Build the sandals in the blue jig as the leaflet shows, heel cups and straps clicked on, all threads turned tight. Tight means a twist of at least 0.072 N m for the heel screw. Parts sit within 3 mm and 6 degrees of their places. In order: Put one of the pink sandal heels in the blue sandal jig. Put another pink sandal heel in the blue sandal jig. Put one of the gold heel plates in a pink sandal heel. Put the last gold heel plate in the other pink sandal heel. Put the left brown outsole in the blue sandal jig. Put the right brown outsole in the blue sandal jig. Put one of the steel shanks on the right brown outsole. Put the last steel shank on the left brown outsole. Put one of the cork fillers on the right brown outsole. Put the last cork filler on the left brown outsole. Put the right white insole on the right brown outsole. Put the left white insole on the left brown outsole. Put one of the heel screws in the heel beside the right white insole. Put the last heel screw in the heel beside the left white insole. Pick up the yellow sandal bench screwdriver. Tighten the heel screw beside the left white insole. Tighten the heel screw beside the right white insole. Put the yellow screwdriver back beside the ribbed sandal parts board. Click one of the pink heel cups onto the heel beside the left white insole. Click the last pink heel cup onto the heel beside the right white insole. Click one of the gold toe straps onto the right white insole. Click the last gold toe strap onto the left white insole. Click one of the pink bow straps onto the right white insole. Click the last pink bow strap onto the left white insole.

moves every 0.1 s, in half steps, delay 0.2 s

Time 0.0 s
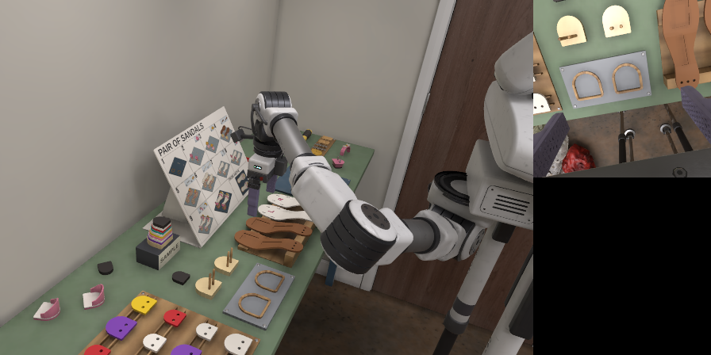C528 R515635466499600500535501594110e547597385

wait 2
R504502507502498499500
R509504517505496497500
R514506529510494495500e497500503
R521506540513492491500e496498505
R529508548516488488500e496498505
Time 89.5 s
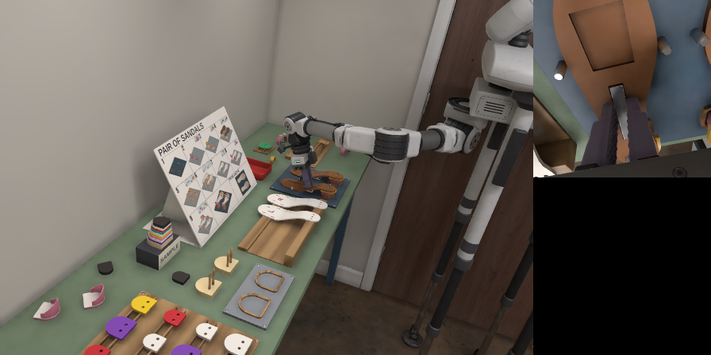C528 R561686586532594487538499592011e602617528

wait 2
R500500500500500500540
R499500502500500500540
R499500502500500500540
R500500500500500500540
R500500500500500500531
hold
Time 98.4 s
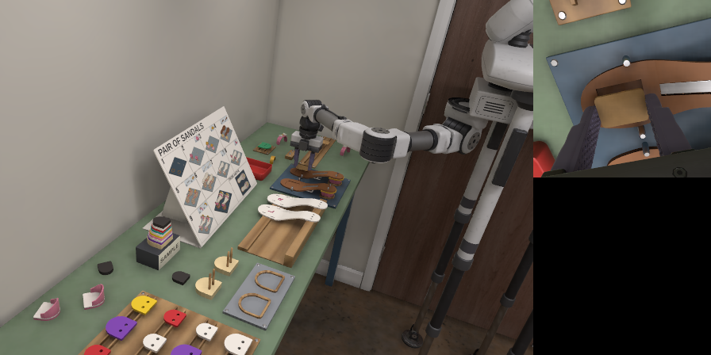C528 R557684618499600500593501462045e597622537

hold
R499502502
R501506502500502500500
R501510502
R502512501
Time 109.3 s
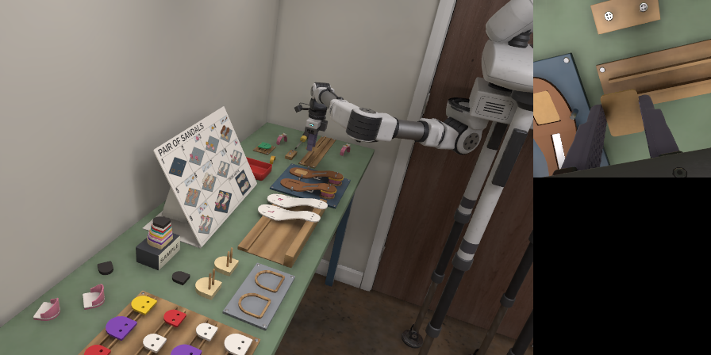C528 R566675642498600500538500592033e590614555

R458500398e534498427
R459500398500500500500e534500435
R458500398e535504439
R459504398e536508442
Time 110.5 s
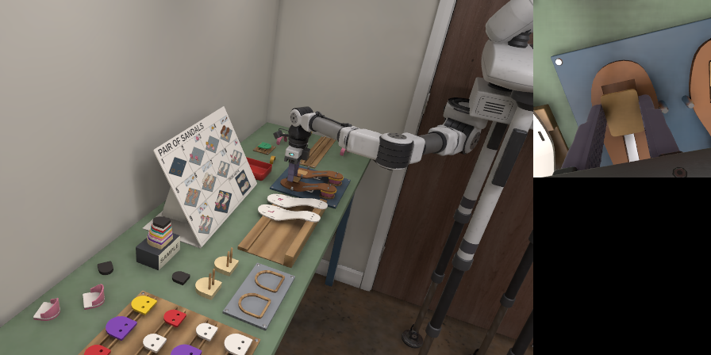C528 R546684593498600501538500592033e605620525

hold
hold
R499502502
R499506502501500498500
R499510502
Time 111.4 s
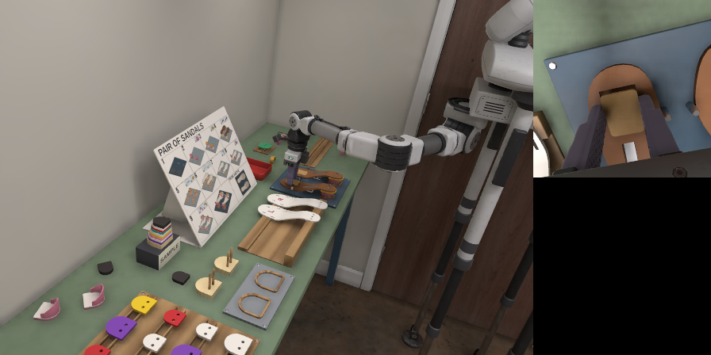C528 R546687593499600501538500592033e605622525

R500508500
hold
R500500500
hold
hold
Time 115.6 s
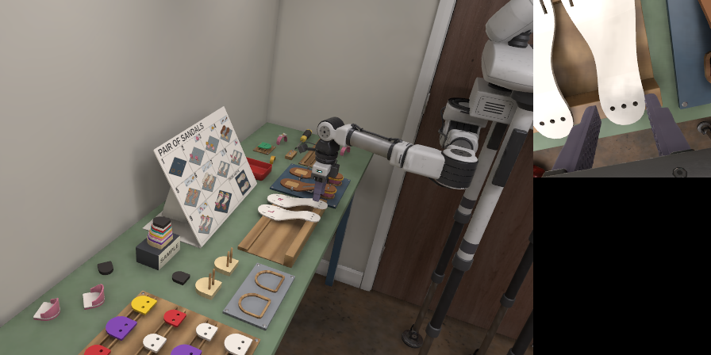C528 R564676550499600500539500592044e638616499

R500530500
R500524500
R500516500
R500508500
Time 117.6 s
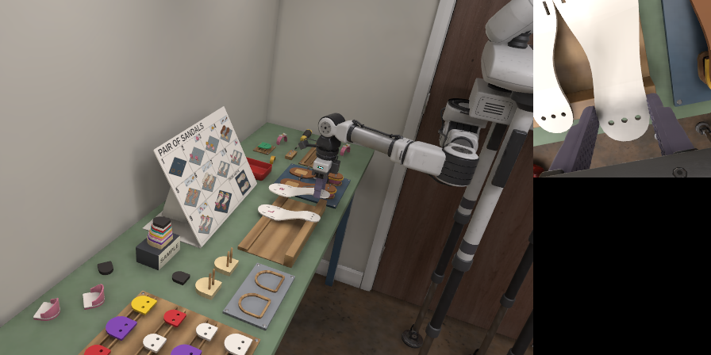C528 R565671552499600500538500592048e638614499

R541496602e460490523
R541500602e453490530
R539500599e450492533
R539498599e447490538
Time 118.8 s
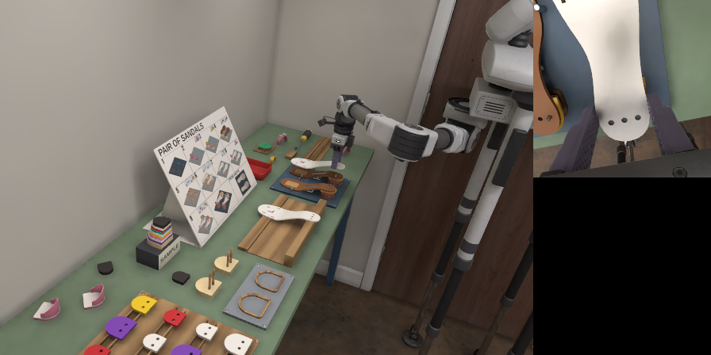C528 R586674606499600501538500592048e611610519

hold
R500502500
hold
hold
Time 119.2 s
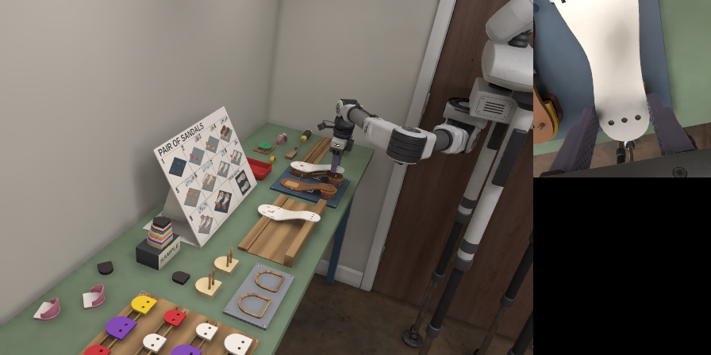C528 R586677606499600501538499592048e610612519

hold
R500502500
R500506500
R500510500498500499500
R500512500
R499512502
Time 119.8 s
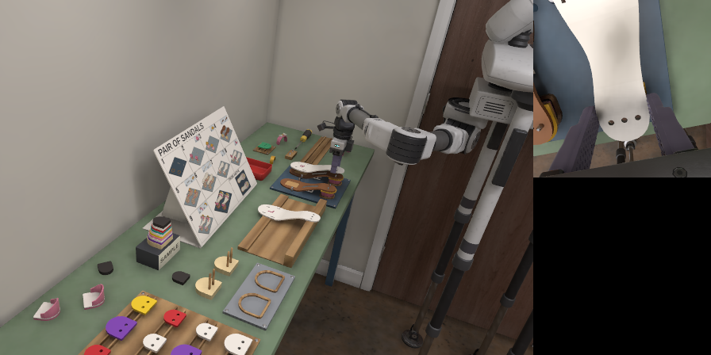C528 R586678606499600501538499592048e610612519

R500512500
R500510500
R500510500
R500512500
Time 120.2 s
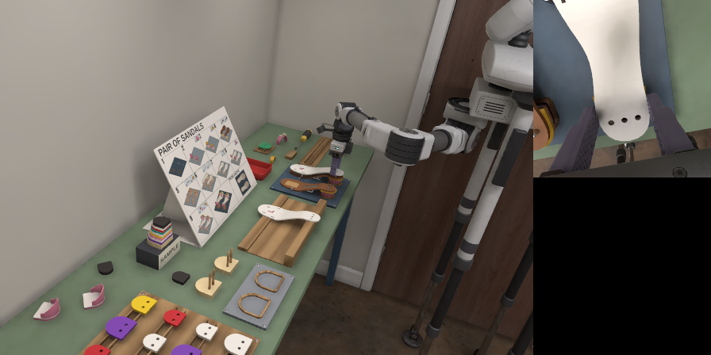C528 R586680606499600500538500592048e609614520

R500510500
hold
R500502500
hold
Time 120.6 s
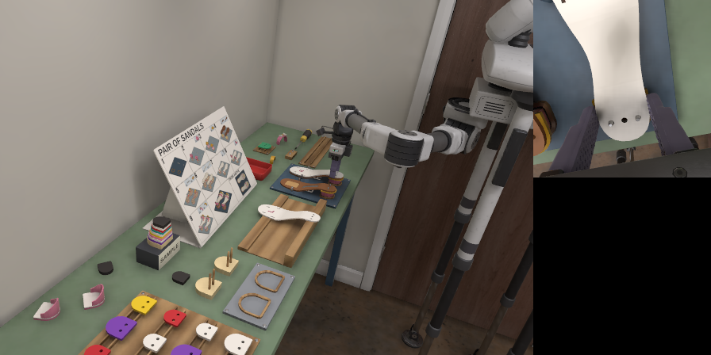C528 R586682606499600500538500592048e609615520

hold
R500502500500500500510
hold
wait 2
R500496500
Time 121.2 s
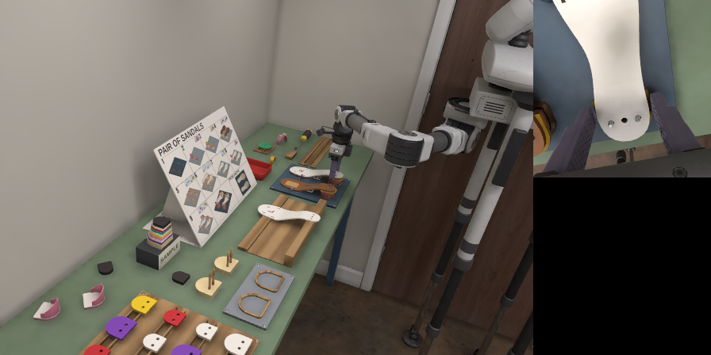C528 R586683606499600501538500592058e609615520

R500486500
R496474493
R490464476
R481466453e534478469
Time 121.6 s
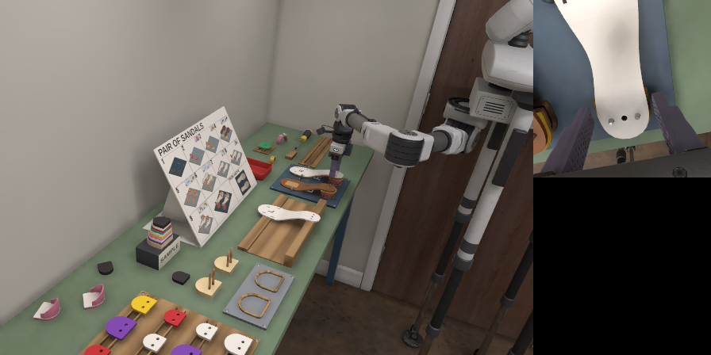C528 R586681606499600500538500592058e609615520

R472478427
R464490410
R462496405
R462498405e557502456
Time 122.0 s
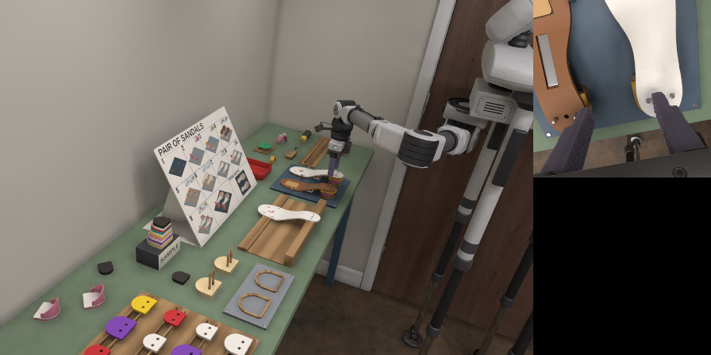C528 R581675594499600500538500592058e616611514

R462498403e555496462
R462498403
R462498405
R462498405
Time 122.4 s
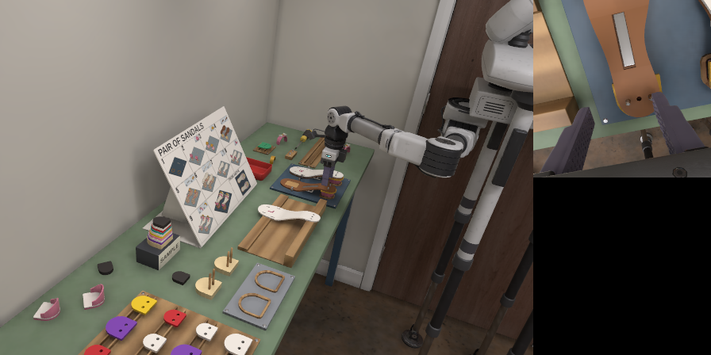C528 R573674574499600500538500592058e628612504

R462498403499500502500e537502480
R462498403e529498486
R460498403e522500490
R463500408500500500500e514504494
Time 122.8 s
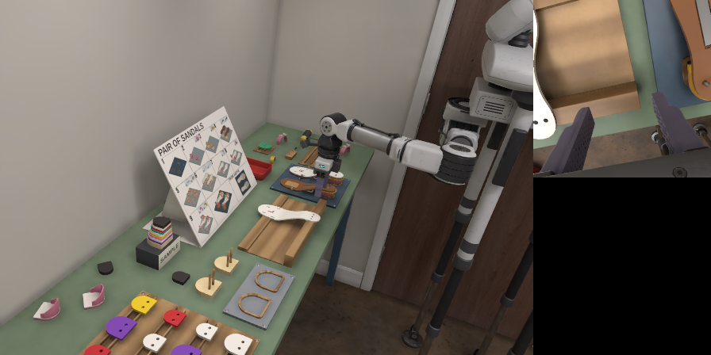C528 R565674553498600501538500592058e637614499

R466504419e507508496
R473506436e505506497
R483510459
R492512479
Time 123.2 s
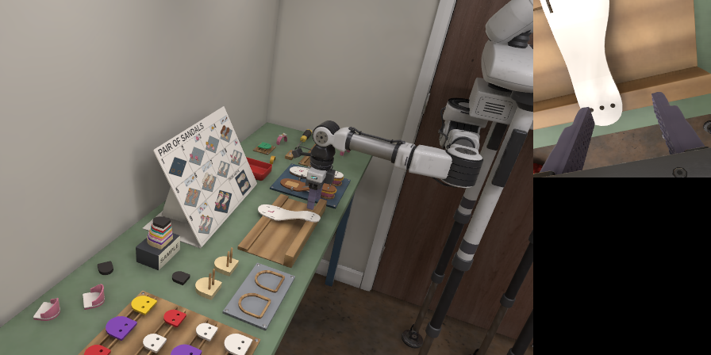C528 R557674535499600501538500592058e640615498

R497506491
R499502496
hold
hold
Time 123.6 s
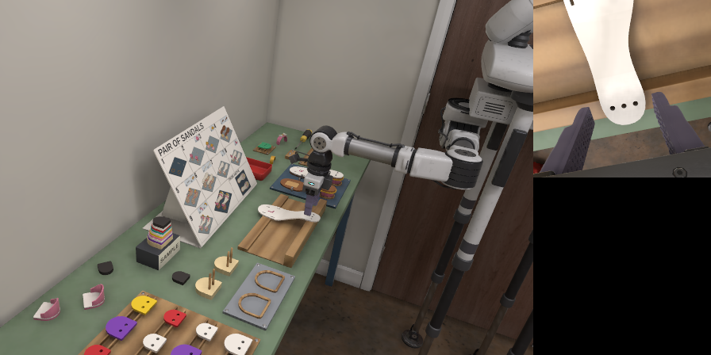C528 R556676530498600501538500592058e640616498

R499508502500500500495
R499518504
R499526504
R499528502501502498500
R500522500
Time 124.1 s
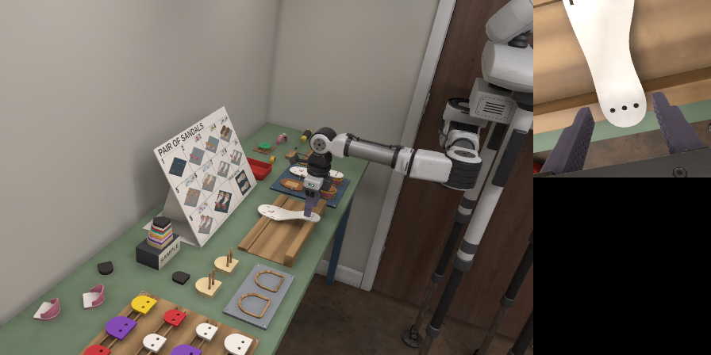C528 R556677530498600501538500592058e640617498

R500516500500500500500
R500508500
hold
hold
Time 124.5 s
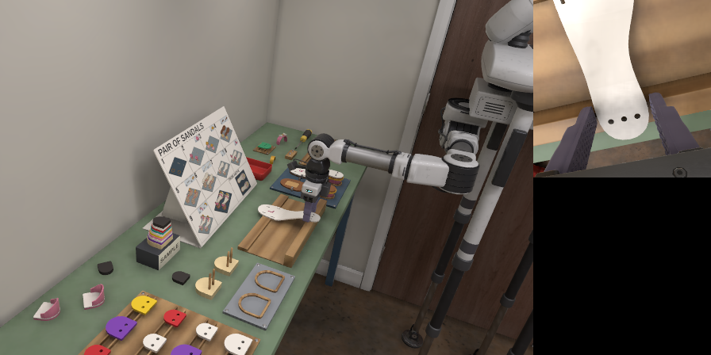C528 R556682531499600501539500592053e640620498

R500502500500500500488
hold
hold
hold
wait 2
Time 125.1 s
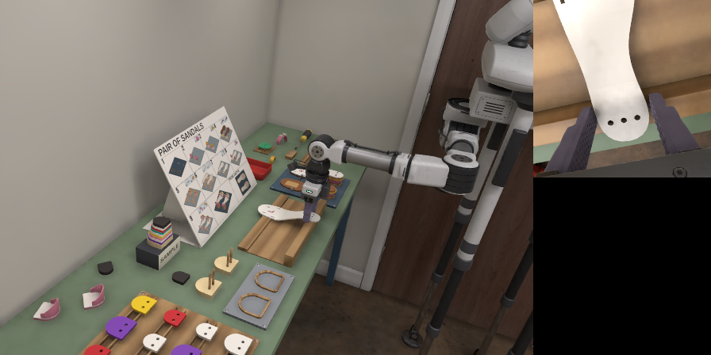C528 R556682530499600500539500592049e640620498

R500496500
R500486500500500500490
R500466500e502478501
R499442502e497466503
R508436521e499464504
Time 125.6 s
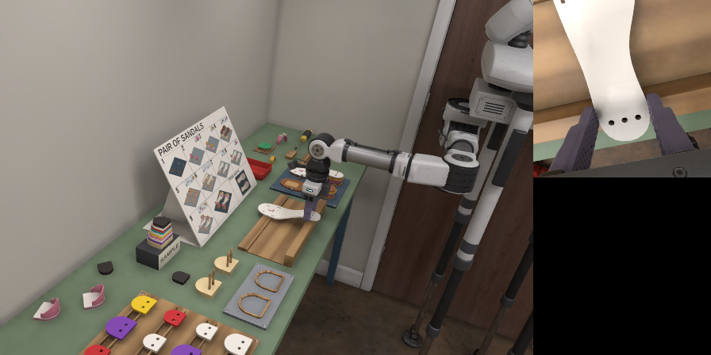C528 R556680531499600500539500592048e640619498

R520448552e499470504
R531470578e494484505
R536486590e490490505
R539498593e485492508
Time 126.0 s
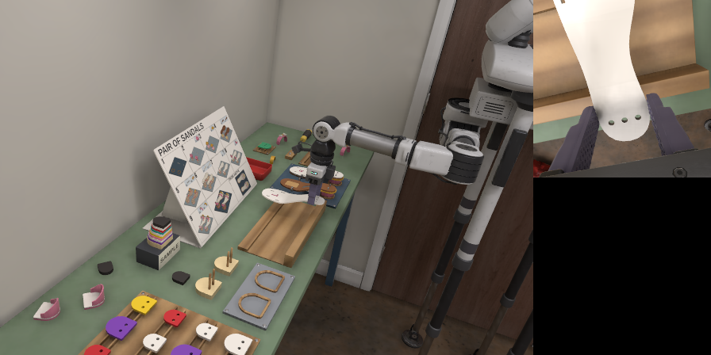C528 R558669538498600500539501592048e640613498

R538500595e480492511
R538500595e475492513
R536500594e467490519
R537500592
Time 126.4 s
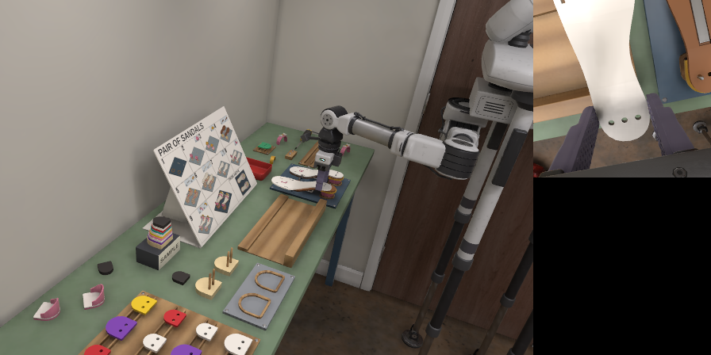C528 R567668558499600500539501592048e637610500

R538504591
R531518572500498500500
R517536543
R507542517e488514507
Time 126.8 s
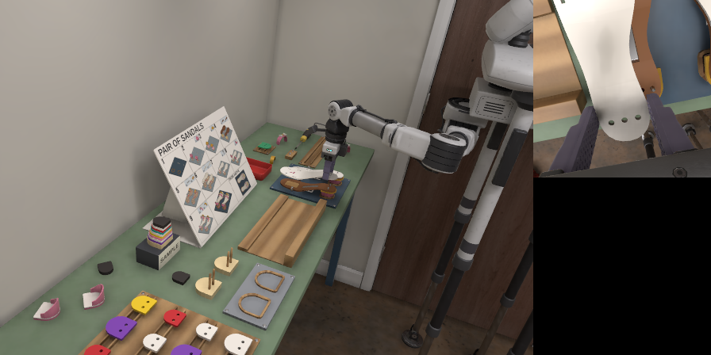C528 R574669577499600500539500592048e629609504

R501532504
R500518500
R501510498
hold
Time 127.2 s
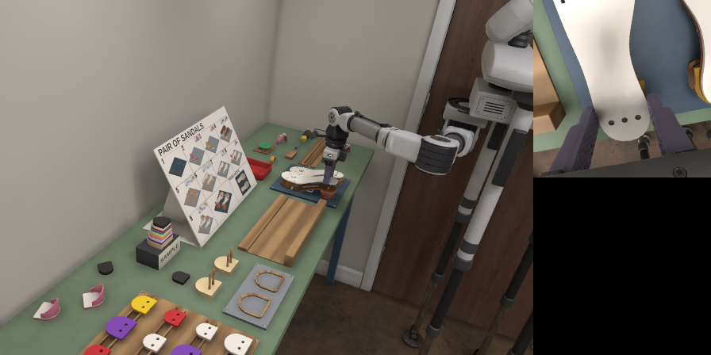C528 R576676581499600500538500593048e626612506

hold
hold
R498502499500502500500
R498508501
R498510501
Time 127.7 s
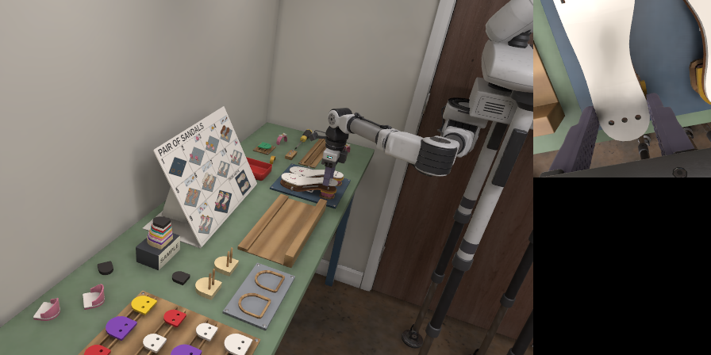C528 R576677581499600500538500592048e626612506

R500512500
R500512500500502500500
R500512500
R500510500
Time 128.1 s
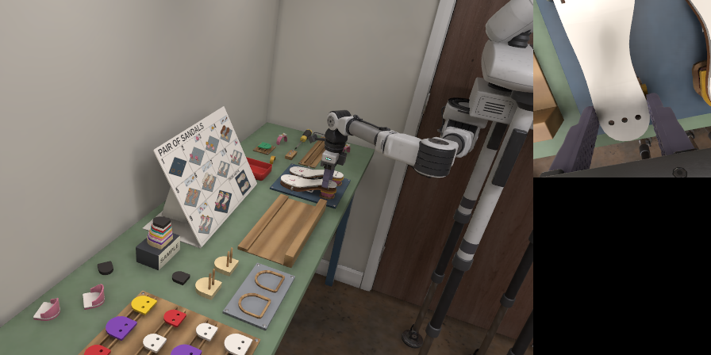C528 R576679581499600500539500592048e625614506

R500512500
R500512500
hold
hold
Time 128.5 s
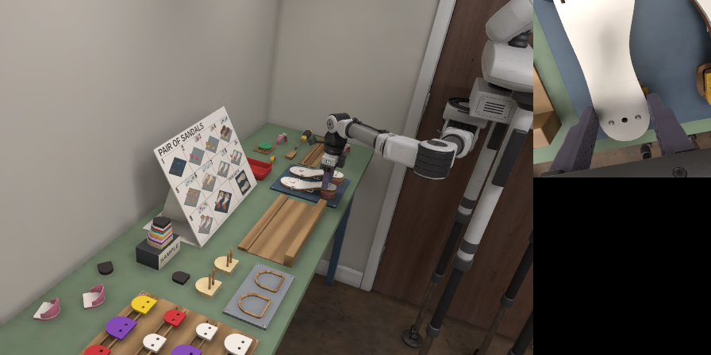C528 R575682581499600500539500592048e625615506

hold
hold
R500502500500500500510
hold
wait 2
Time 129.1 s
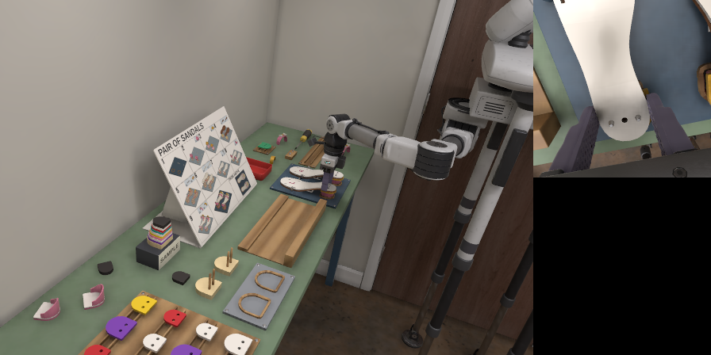C528 R575682581499600500539500592049e625615506

R500498500
R500490500
R500478500
R500462500
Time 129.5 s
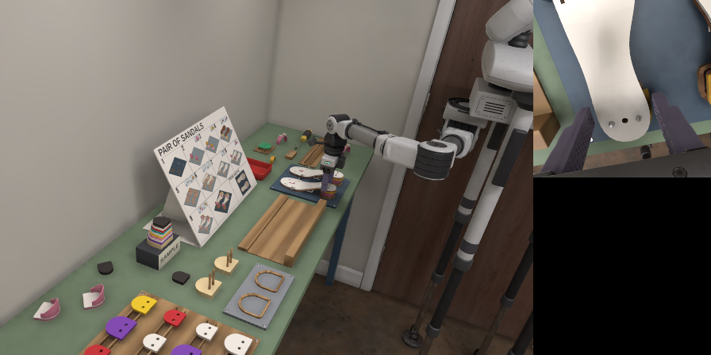C528 R575682581499600500539500592058e625616506

R500458500e504474501
R500466500
R500480500
hold
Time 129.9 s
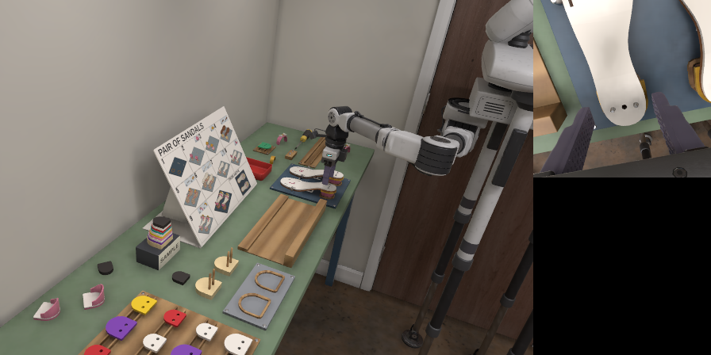C528 R575675581499600500539500592058e626612506

R498498499
hold
hold
R498492506500500500464
R495488517
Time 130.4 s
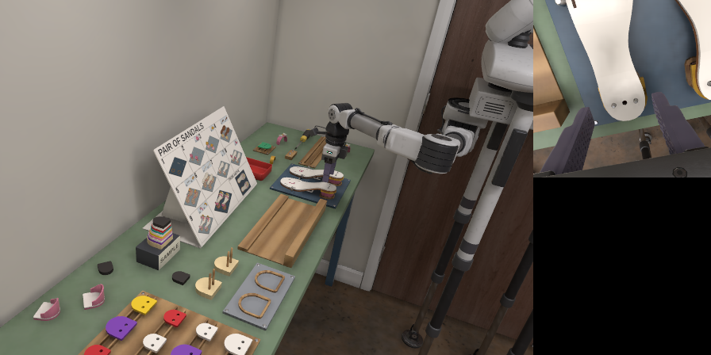C528 R575673581499600500539500592058e626611506

R483490543
R473498569
R467504588e426496566
R464506598e426494574
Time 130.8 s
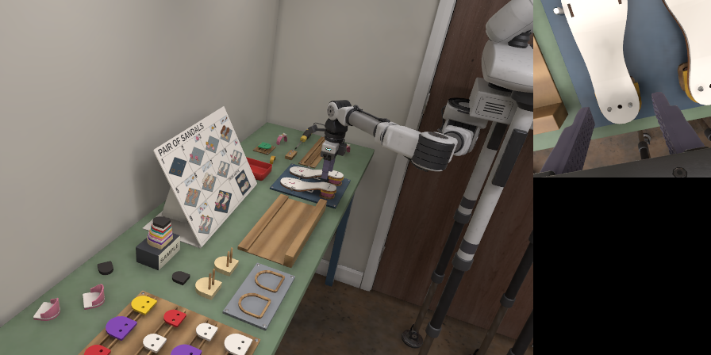C528 R574671585499600500539500592058e622610509

R463506604
R463506604
R461506603
R461506603e445504592
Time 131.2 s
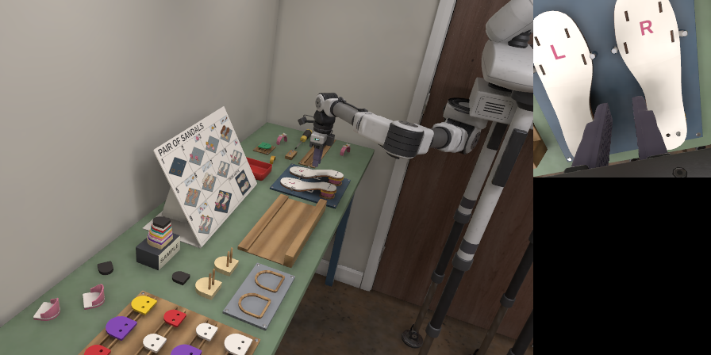C528 R566672605499600500539500592022e606610525

R461506603e453500594
R461506603
R461506601499498502500
R462510599
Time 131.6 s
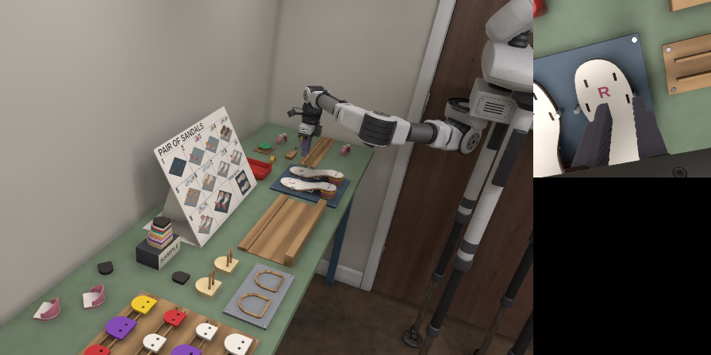C528 R558673627500600501539500592022e594611545

R467522588
R474532572e486518573
R483532543e493516546
R491526516e497514518
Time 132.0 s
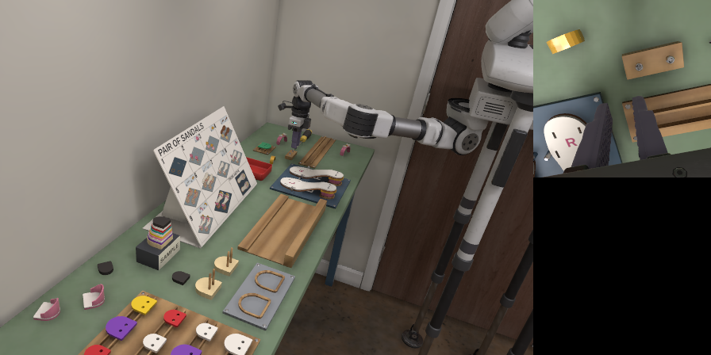C528 R549677650500600500539500592022e587615570

R497518503e499508502
hold
R500502500
hold
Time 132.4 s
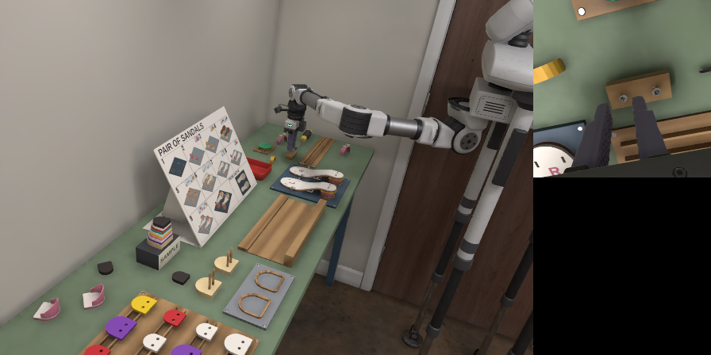C528 R548681654499600500538500592022e586617573

hold
R500506500
R502514501
R501520502
R499520502
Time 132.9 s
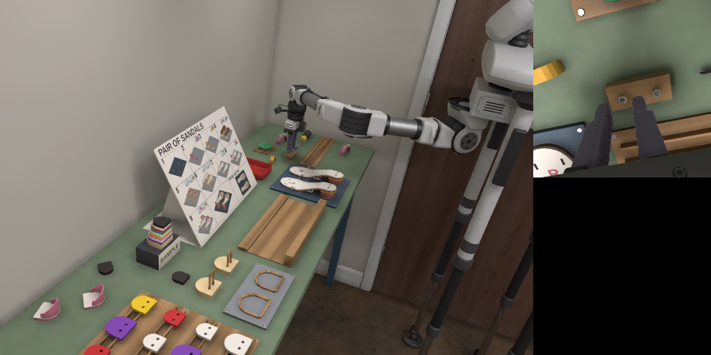C528 R548682654499600501538500592022e586617572

R500516500
R500512500
R500506500
R500502500
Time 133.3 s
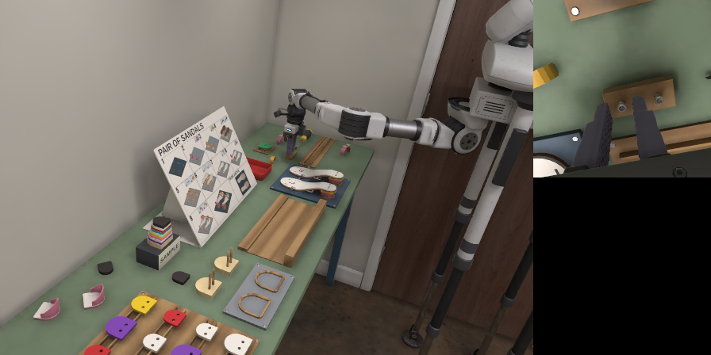C528 R548686654499600501538500592022e586620573

hold
hold
R500500500499500502486
hold
hold
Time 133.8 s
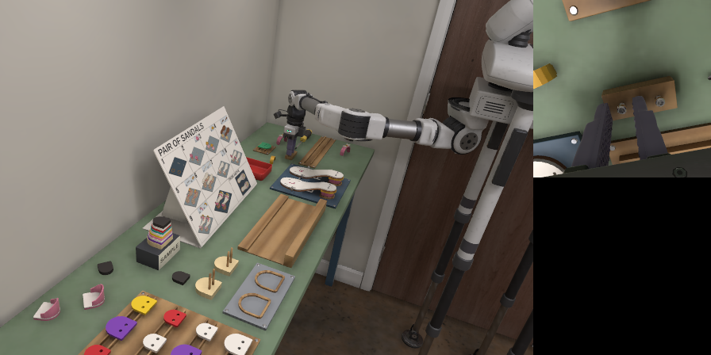C528 R548687654499600501538500592022e586620573

hold
hold
hold
R500494500
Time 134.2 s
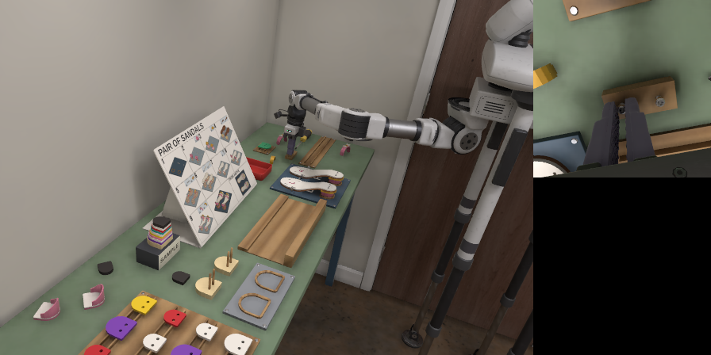C528 R548687654498600500539500592008e586620573

R500482500500500500497
R500460500
R501434498e504464495
R514428481e507454475
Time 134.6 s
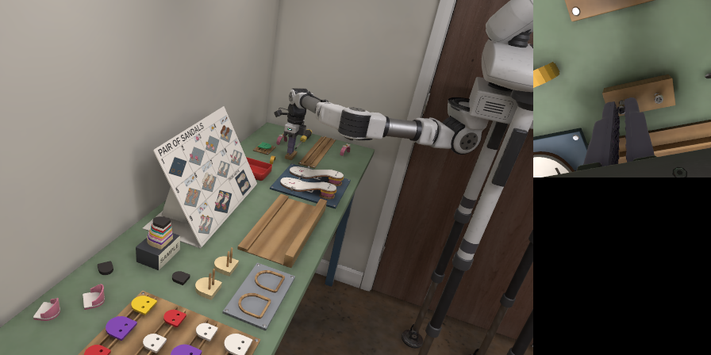C528 R548684654498600500539500592008e586619573

R539438453
R557462429501500498500
R566484419
R569498414e530490400
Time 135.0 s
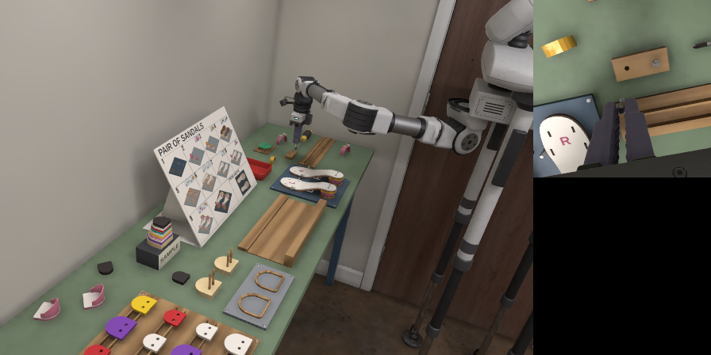C528 R553671648498600500539500592008e588611567

R571500415e536490402
R572500413e541492404
R571502415e546496407
R571502415501500498500e554494410
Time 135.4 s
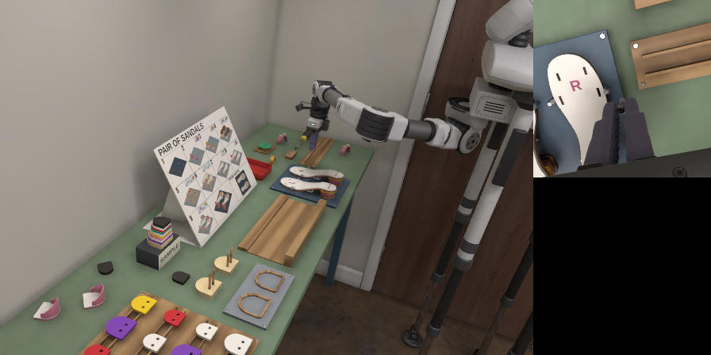C528 R568670630498600501539500592008e594609546

R571502415e562492410
R562506425e559498422
R549516442
R531522465
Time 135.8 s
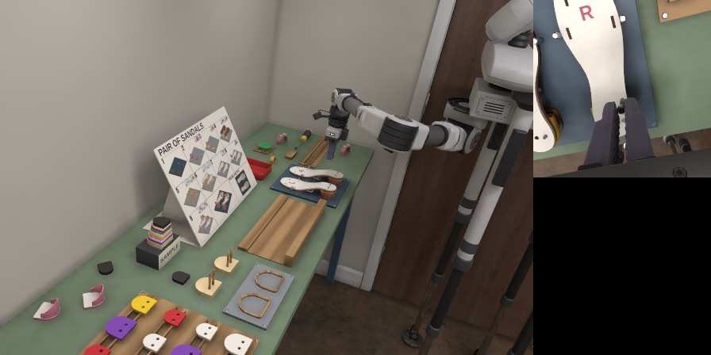C528 R583670612498600501539500592008e605607527

R513524485
R503520497
R500512500
R500506500
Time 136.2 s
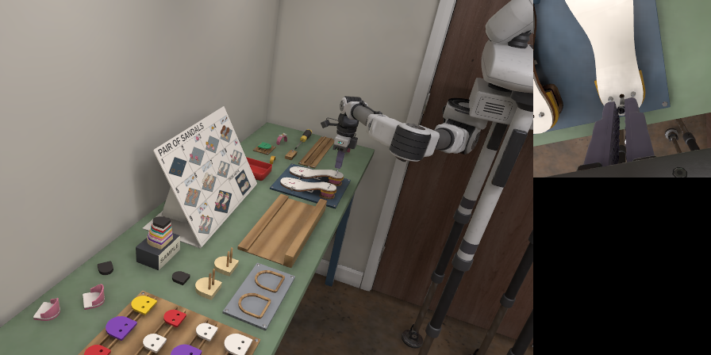C528 R588675605498600501539500592008e612609518

hold
hold
hold
R500500500500498500500
R500502500
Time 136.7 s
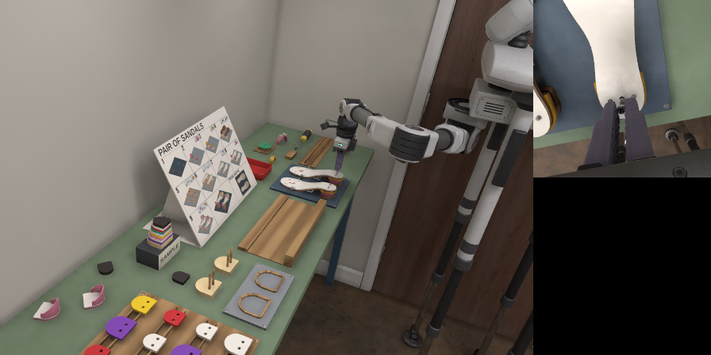C528 R588676605499600501539500592008e611610518

hold
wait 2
R500502500
R500508500502500499500
R500512500
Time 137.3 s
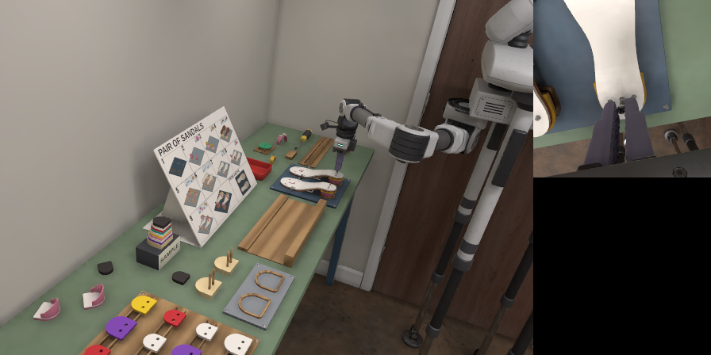C528 R588676605499600501538500593008e611610518

R500512500
R500510500
R500512500
R500512500
